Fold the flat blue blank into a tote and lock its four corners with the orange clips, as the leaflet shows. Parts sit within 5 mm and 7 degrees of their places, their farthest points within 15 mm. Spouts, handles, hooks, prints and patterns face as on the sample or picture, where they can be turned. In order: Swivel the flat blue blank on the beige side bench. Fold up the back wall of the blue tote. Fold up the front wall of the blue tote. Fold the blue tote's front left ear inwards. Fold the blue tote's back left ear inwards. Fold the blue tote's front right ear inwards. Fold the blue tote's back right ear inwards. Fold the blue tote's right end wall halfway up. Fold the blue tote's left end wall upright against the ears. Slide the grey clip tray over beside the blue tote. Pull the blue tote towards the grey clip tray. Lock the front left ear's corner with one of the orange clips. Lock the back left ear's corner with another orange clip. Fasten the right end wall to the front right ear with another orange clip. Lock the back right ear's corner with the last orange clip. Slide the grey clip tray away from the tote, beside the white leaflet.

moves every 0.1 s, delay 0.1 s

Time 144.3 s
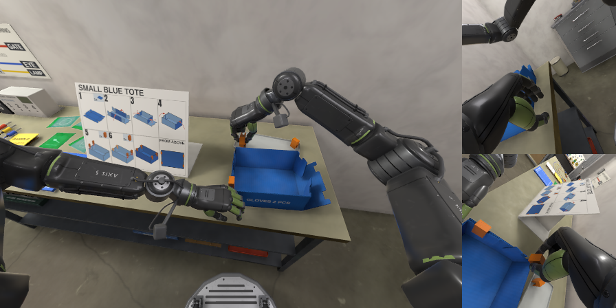C546 R507591349501599512401500514005t517531624i516557625m507545563r490543555l478542551e588567301 L497620297542591500409542500031t515476624i521431625m504430625r487430621l472428609e390553288 E500546

R527498506492513509500
R527498507492513509500
R528495507493513510500
R528496506493513510500
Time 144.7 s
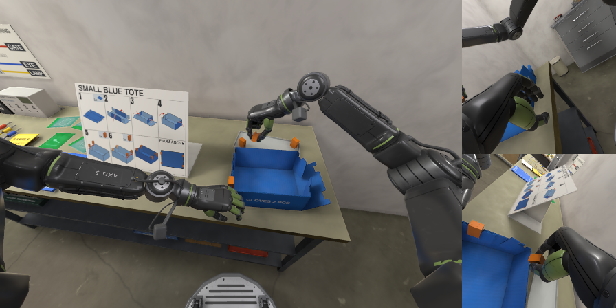C546 R518591352488599501407489535005t517531624i516557625m507545563r490543555l478542551e597569295 L497620297542591500409542500031t515476624i521431625m504430625r487430621l472428609e390553288 E500546

R528497506492513509500
R527499506492513509500t503533486
R527499506492514509500
R527499506493514509500
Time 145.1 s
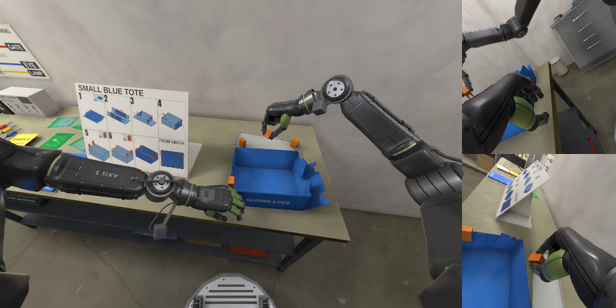C546 R530590355474596493418482554005t517531624i516557625m507545563r490543555l478542551e604572289 L497620297542591500409542500031t515476624i521431625m504430625r487430621l472428609e390553288 E500546

R527499505493513510500
R527499505492513510500
R527499506492513509500
R526499506493513509500t502532485
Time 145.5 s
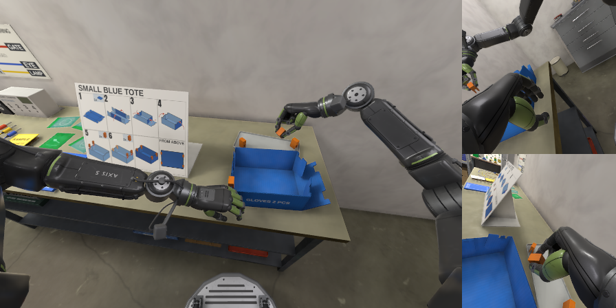C546 R541590358458590489434478572005t517531624i516557625m507545563r490543555l478542551e610574282 L497620297542591500409542500031t515476624i521431625m504430625r487430621l472428609e390553288 E500546

R526499505493513509500e510500487
R527499505492513510500e510499487
R527499505492513510500
R526500505492513509500
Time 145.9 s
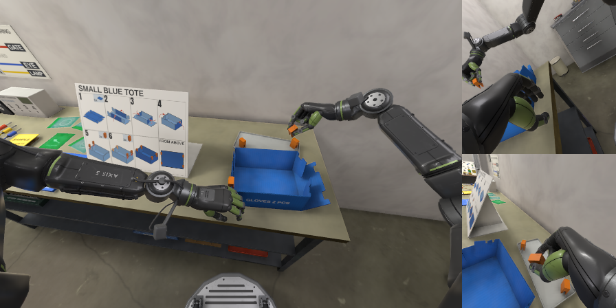C546 R552590361444582489453479586005t516532624i516557625m507545563r490543555l478542551e615574277 L497621297542591500409542500031t515476624i521431625m504430625r487430621l472428609e390553288 E500546

R526499505493513509500
R526499504493513509500
R526499504492513510500
R526500504492513510500
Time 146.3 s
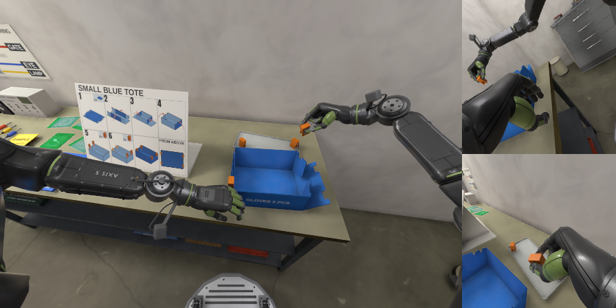C546 R563590363431572492474485595005t516532624i516557625m507545563r490543555l478542551e618574272 L497620297542591500409542500031t515476624i521431625m504430625r487430621l472428609e389553288 E500546

R526499504492514509500
R525499504492513509500
R525500504493513509500
R523502504493513509500
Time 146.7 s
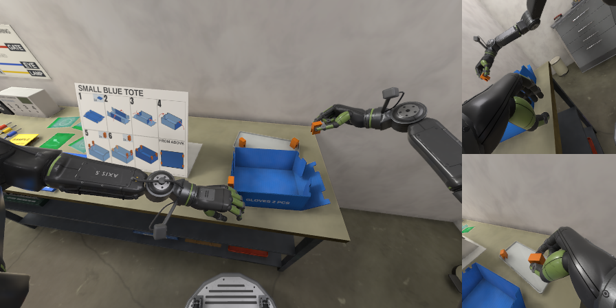C546 R575590366420561499495495600005t516532624i516557625m507545563r490543555l478542551e620574268 L497620297542591500409542500031t515476624i521431625m504430625r487430621l472428609e389553288 E500546

R521505503493513509500t503532487
R518509503494511508500e503500493
R514514502495508506500e501502496
R509521501497504503500e498507499
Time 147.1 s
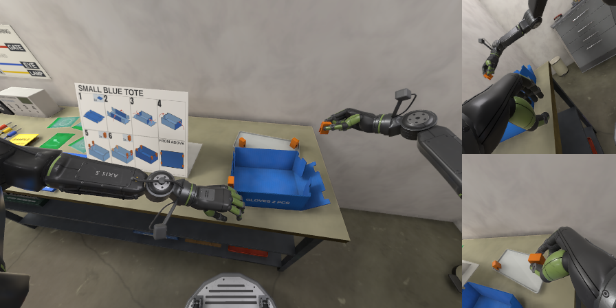C546 R584592369414550509514506599005t515531624i516557625m507545563r490543555l478542551e622574264 L497620297542591500409542500031t515476624i521431625m504430625r487430621l472428609e389553288 E500546

R505528500e496511501
R501532500e494514502
R499534500e493516502
R499536499e492517502
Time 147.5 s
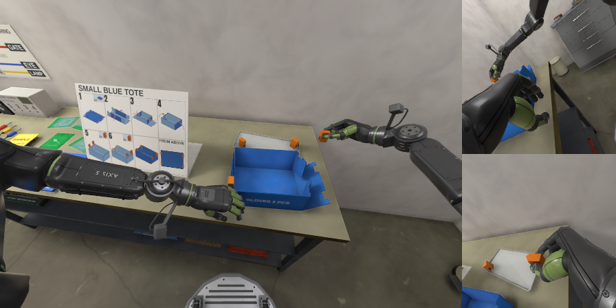C546 R587604369413548510517509598005t515531624i516557625m507545563r490543555l478542551e620579264 L497621297542591500409542500031t515476624i521431625m504430625r487430621l472428609e389553288 E500546

R499535499500501499500e492516503
R499523499e495509502
R499509499
hold
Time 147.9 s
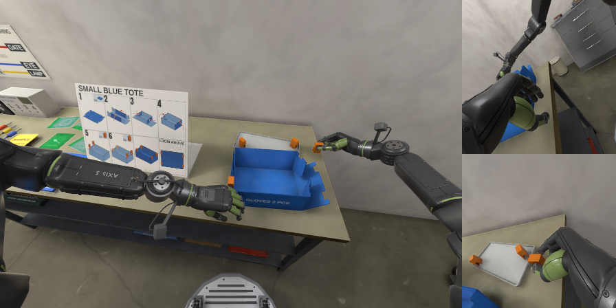C546 R587618369413548511517509598005t515531624i516557625m507545563r490543555l478542551e617585265 L497621297542591500409542500031t515476624i521431625m504430625r487430621l472428609e389553288 E500546

hold
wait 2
R498498499
R498497499
hold
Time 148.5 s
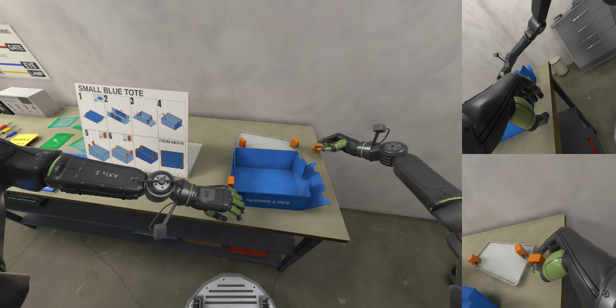C546 R586618369413548511517509598005t515531624i516557625m507545563r490543555l478542551e617585265 L497621297542591500409542500031t515476624i521431625m504430625r487430621l472428609e389553288 E500546

hold
Rt505533485
hold
R499501499502499500500
R499506498505499499500
R499510498506499499500
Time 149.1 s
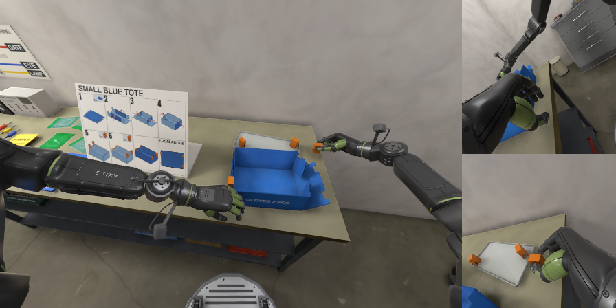C546 R587618369413548511517508598005t515531624i516557625m507545563r490543555l478542551e617585265 L497621297542591500409542500031t515476624i521431625m504430625r487430621l472428609e389553288 E500546

R499510499504499499500
R499507499
R499503499
hold
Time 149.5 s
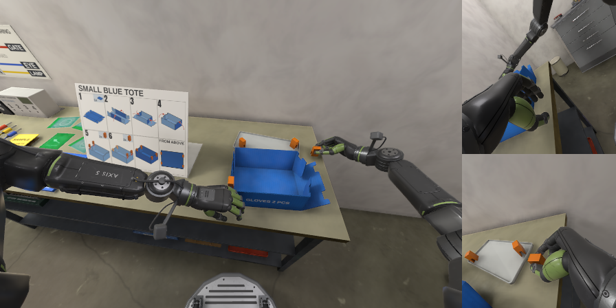C546 R586623369413548513516502599005t515531624i516557625m507545563r490543555l478542551e616589265 L497621297542591500409542500031t515476624i521431625m504430625r487430621l472428609e389553288 E500546

hold
Rt503526490i505473487
Rt501511497i502489496
Rt500499500i500501500
Rt500497500i499503500
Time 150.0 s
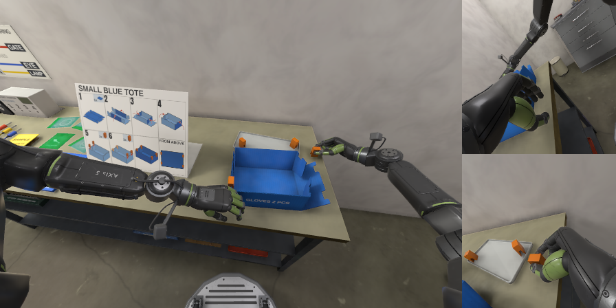C546 R587623369413548513516502599005t515531624i516557626m507545563r490543555l478542551e616589265 L497621297542591500409542500031t515476624i521431625m504430625r487430621l472428609e389553288 E500546

Rt500496500i499505500
Rt501486499i499517499m500500503r500499502l500499501
Rt501482499i500522499m500499507r500498506l501498505
Rt501487500i500517500m500499504r500499505l501499504
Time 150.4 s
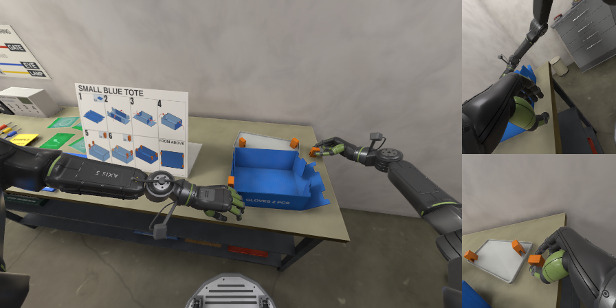C546 R587623369413548513516502599015t515525624i515564626m507545563r490542556l478542551e616589265 L497621297542591500409542500031t515476624i521431625m504430625r487430621l472428609e389553288 E500546

Rt500495500i500507500m499499507r500499507l501499506
Rm499500505
Rm500500505r500499504l500499504
Rr500500502l500500502
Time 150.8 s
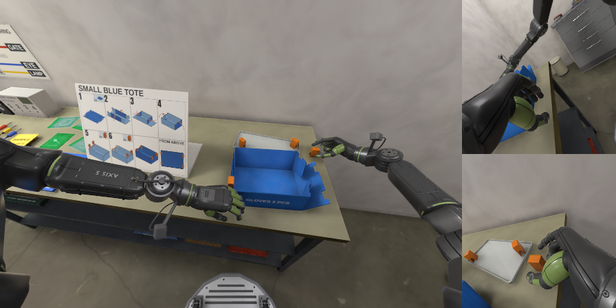C546 R587623369413548513516502599034t515513624i515580625m506544572r490541564l479540557e616589265 L497621297542591500409542500031t515476624i521431625m504430625r487430621l472428609e389553288 E500546

hold
Rm500500501r500500501
hold
R499495499
R499491499
R499489499500500497500
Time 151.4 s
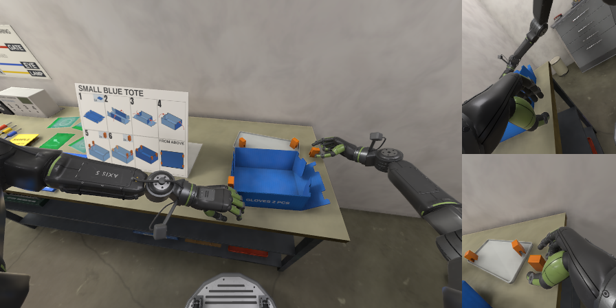C546 R587623369413548513516502599034t515513624i515580625m506544574r490540566l478539559e616589265 L497621297542591500409542500031t515476624i521431625m504430625r487430621l472428609e389553288 E500546

R499490499499500494500
R498490499499500489500
R497491499498500484500
R497492499497499482500
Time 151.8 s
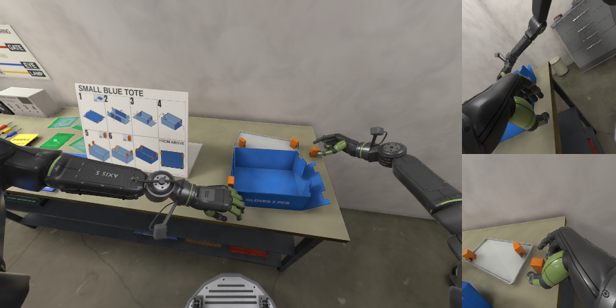C546 R587619369418556512516502599034t515513624i515580625m506544574r490540566l478539559e618584264 L497621297542591500409542500031t515476624i521431625m504430625r487430621l472428609e389553288 E500546

R497492499497499483500
R496492500497500483500
R496493500498500482500
R497493499498499482500
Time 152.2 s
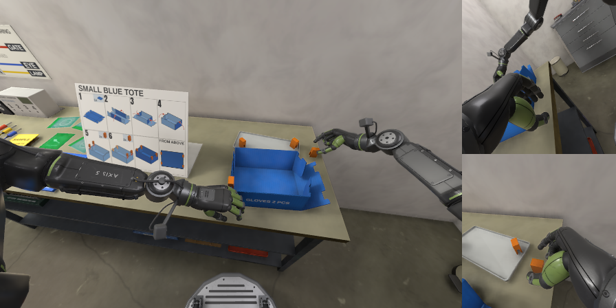C546 R586618369436576509516502599034t515513624i515580625m506544574r490540566l478539559e621577265 L497621297542591500409542500031t515476624i521431625m504430625r487430621l472428609e389553288 E500546

R496494499497499482500
R496494499497499482500
R496494499497499482500e498488509
R496494499497500482500
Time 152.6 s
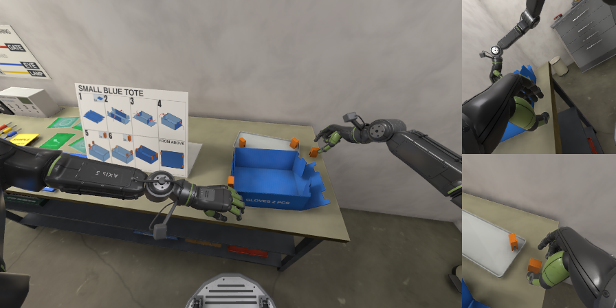C546 R586616369458591506515501599034t515513624i515580625m506544574r490540566l478539559e621572268 L497621297542591500409542500031t515476624i521431625m504430625r487430621l472428609e389553288 E500546

R496494499497500482500
R496495499497499482500
R496495499497499482500
R496495499498499482500
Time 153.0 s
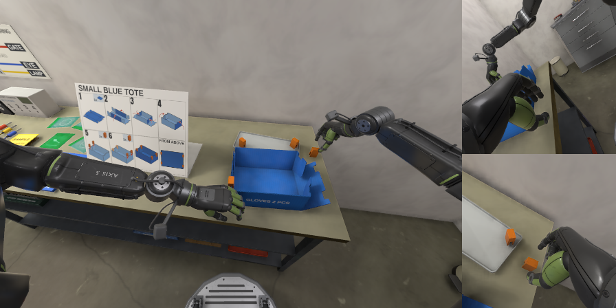C546 R586614369484599502514501599034t515513624i515580625m506544574r490540566l478539559e619568272 L497620297542591500409542500031t515476624i521431625m504430625r487430621l472428609e389553288 E500546

R496495500498499482500
R496496500497500483500
R496496499497500483500
R497496499498499489500
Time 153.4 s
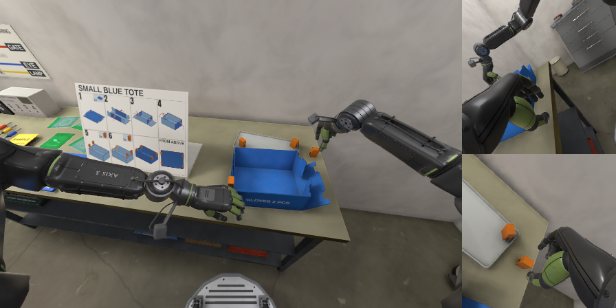C546 R586613369511599498514500599034t515513624i515580625m506544574r490540566l478539559e615567278 L497620297542591500409542500031t515476624i521431625m504430625r487430621l472428609e390553288 E500546

hold
R500499499500500499500
hold
hold
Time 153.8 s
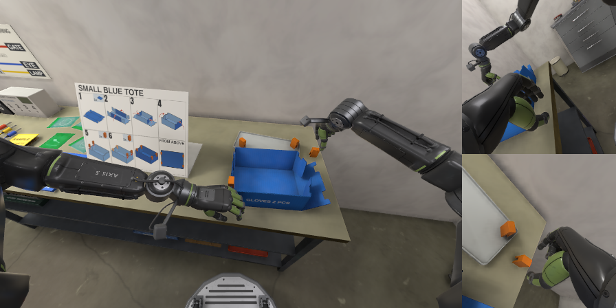C546 R586612369521598497513500599034t515513624i515580625m506544574r490540566l478539559e614566280 L497620297542591500409542500031t515476624i521431625m504430625r487430621l472428609e390553288 E500546

hold
hold
R500508500t500505500i500495500
R501517501500499500500
R501519501i500495500
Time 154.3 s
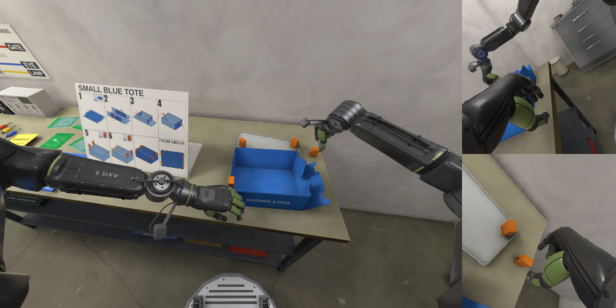C546 R586615369521598497513500599031t515515624i515578625m506544574r490540566l478539559e614567280 L497620297542591500409542500031t515476624i521431625m504430625r487430621l472428609e390553288 E500546

R500516500t500504500i500495500
R500514499
R500511499t500503500i500495500
R499506499t500503500i500496500
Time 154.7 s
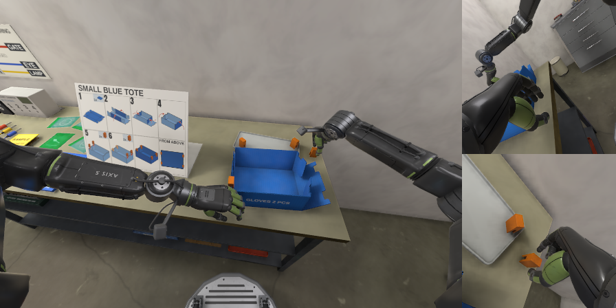C546 R587622370521598497512500599024t515520624i515572625m506544574r490540566l478539559e613570280 L497620297542591500409542500031t515476624i521431625m504430625r487430621l472428609e390553288 E500546

Rt500503500i500495500
Rt500503500i500495500
Rt500503500i500495500
Rt500503500i500495500
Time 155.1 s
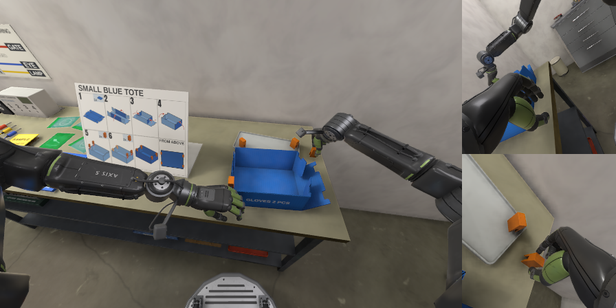C546 R586623370521598497512500599018t516523624i515567625m506544574r490540566l478539559e613571280 L497620297542591500409542500031t515476624i521431625m504430625r487430621l472428609e390553288 E500546

Rt499503500i500495500
Rt499498500i500495500
R500496499i500495500
R500483499i500495500
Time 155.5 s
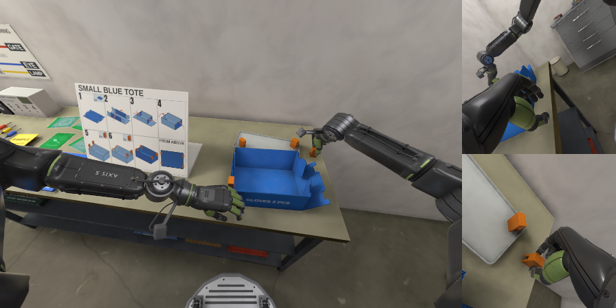C546 R586623370521598497512500599013t515524624i515561626m506544574r490540566l478539559e613571280 L497620297542591500409542500031t515476624i521431625m504430625r487430621l472428609e390553288 E500546

R499469499i500495500
R496460498i501495500e501484503
R493456497i501494500e500483504
R490456497t501501500e498483506
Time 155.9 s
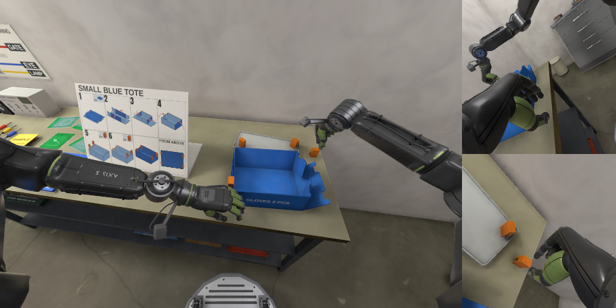C546 R586610369521598497512500599013t515522624i516555626m506544574r490540566l478539559e613567280 L497621297542591500409542500031t515476624i521431625m504430625r487430621l472428609e390553288 E500546

R487458496500499500500t501511499i501491497m500500499r500500499
R483466495500495500500t500506500i500497499m500499500r500500501
R480476494500491500500t500505500r500500501
R478485493500487500500t500503500r500500501
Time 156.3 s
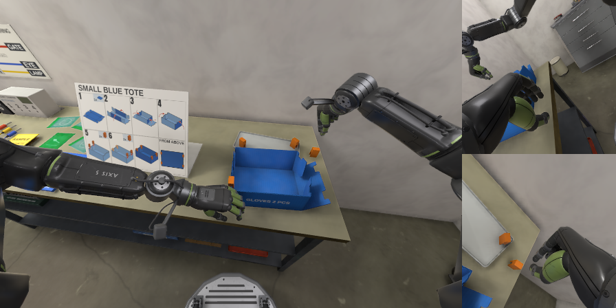C546 R580594368521598499507500600002t515529624i517548624m506543574r490540566l478539559e613560283 L497620297542591500409542500031t515476624i521431625m504430625r487430621l472428609e390553288 E500546

R476489493500483500500t500504501
R475494492499481500500t500505500m500501500
R474497492500481501500t500505500
R473498492500482501500t500506500
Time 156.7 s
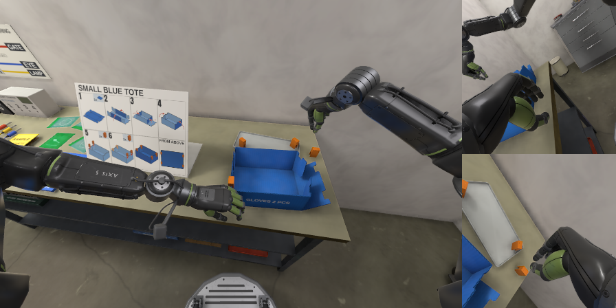C546 R570591365521598503482501598000t515533624i517550625m506543574r490540567l478540559e613559283 L497620297542591500409542500031t515476624i521431625m504430625r487430621l472428609e390553288 E500546

R473498492500482501500t500505500
R473499492500481500500t500505500
R473499492500481500500t500505500e497500503
R473499492500481501500t500505500e497500503
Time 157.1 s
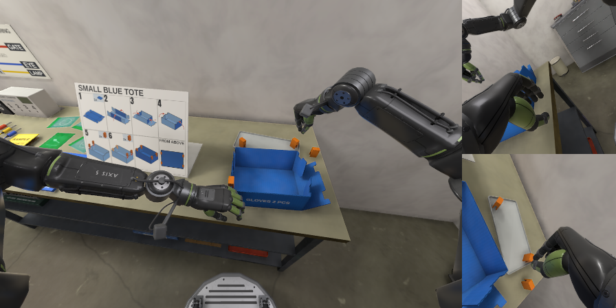C546 R558591362519598508455501590000t515538625i517551625m506544574r490540567l478540559e612560283 L497620297542591500409542500031t515476624i521431625m504430625r487430621l472428609e390553288 E500546

R473499492500482501500t501509497i502491497m500500499r500500499e496500505
R474500492500482500500t500505498i501494498m500500497r500500497l501500497
R474498492500481500500
R474497492500481501500m500500497r500500497
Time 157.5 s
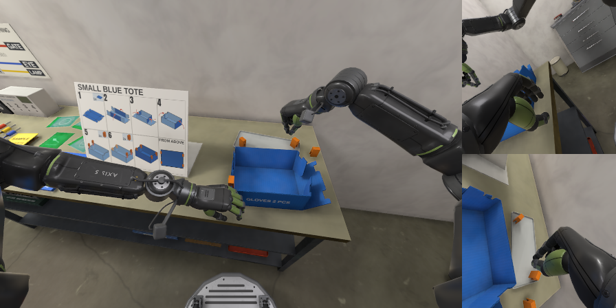C546 R546590359515598513432501574000t515540625i517550625m506544573r490540565l479540558e610560285 L497620297542591500409542500031t515476624i521431625m504430625r487430621l472428609e390553288 E500546

R474499492500482501500m500500497r500500497l500501498
R474499493500482500500i501496499m500500497
R474499493500481500500r500501498
R474499492500481501500
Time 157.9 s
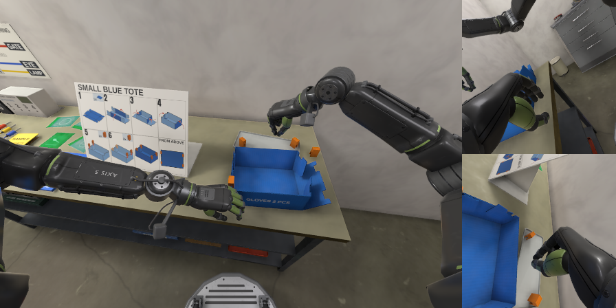C546 R535590356511598516414501552000t515539624i517551625m506544569r490540562l479540555e607561289 L497620297542591500409542500031t515476624i521431625m504430625r487430621l472428609e390553288 E500546

R474499492500482501500
R474499493500482500500
R473500493500482500500t500504499i500497499
R472501495499483500500
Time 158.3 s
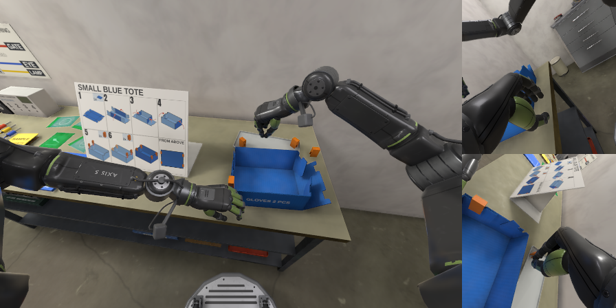C546 R523590353505598518403500526000t515539624i517551625m506544568r490541561l479541555e601562294 L497620297542591500409542500031t515476624i521431625m504430625r487430621l472428609e390553288 E500546

R472503497499485501500e479499514
R470505500498491501500t501504498i501497499e478500513
R469507502496497501500
R468509504495500500500
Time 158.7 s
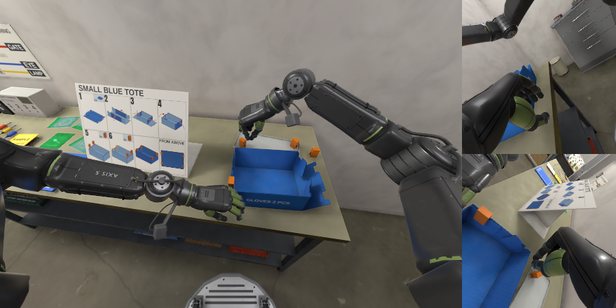C546 R511593352501599515400500508000t515539624i517550625m506544568r490541561l479541555e592563299 L497621297542591500409542500031t515476624i521431625m504430625r487430621l472428609e390553288 E500546

R469508506496501500500i500499500
R480505503l500499500
Ri500499499
R501499499500500501500
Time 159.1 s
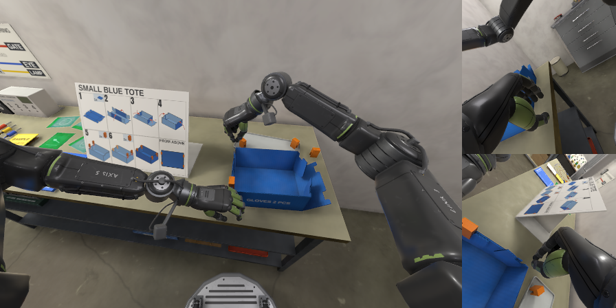C546 R500596354501599510400500508000t515539624i517551625m506544568r490541561l478540555e581565304 L497621297542591500409542500031t515476624i521431625m504430625r487430621l472428609e390553287 E500546

hold
Rt500504499
hold
hold
R502499499
